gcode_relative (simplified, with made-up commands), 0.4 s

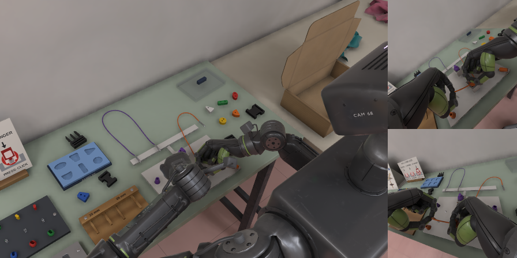R 371 8 52, -11 79 -61, 99 1 -17, 0, tips 18 41 105, 20 51 107, 6 45 63, -10 43 56, -22 42 51. L 371 62 67, 4 -21 -98, -96 25 -9, 0, tips 18 -38 107, 19 -50 108, 7 -45 63, -11 -43 56, -22 -42 51. Base. Camera -49 461 901, 48 -47 -74, -63 -77 8

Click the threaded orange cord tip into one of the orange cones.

T1 G91 G1 X0.3 Y-0.1 Z-0.1
T2 G91 G1 X-4.2 Y15.9 Z15.9 A10.4 B-1.3 C-11.1 S0.0
